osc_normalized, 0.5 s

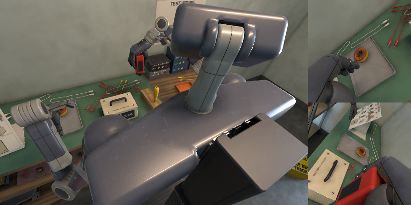R 523 -65 318, 0 7 -100, 13 99 7, 36, tips 16 13 124, 24 63 126, 5 64 126, -12 54 122, -28 56 109. L 393 369 218, 0 0 -100, -100 0 0, 96, tips 15 12 123, 21 -106 124, 4 -106 125, -12 -107 122, -28 -105 102. Base. Camera -118 230 789, 57 -38 -73, -48 -87 8

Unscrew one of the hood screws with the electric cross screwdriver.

[0.049, 0.180, -0.015, -0.016, 0.004, -0.564, 0.56, 0.014, 0.003, -0.002, 0.000, 0.000, 0.000, 0.000, 0.000, 0.000, 0.000, 0.000, 0.000, 0.000, 0.000, 0.000, -0.001, -0.004, 0.002, 0.000, 0.000, 0.000, -1.00, 0.000, 0.000, 0.000, 0.000, 0.000, 0.000, 0.000, 0.000, 0.000, 0.000, 0.000, 0.000, 0.000, 0.000, 0.000, 0.000, 0.000, 0.000]
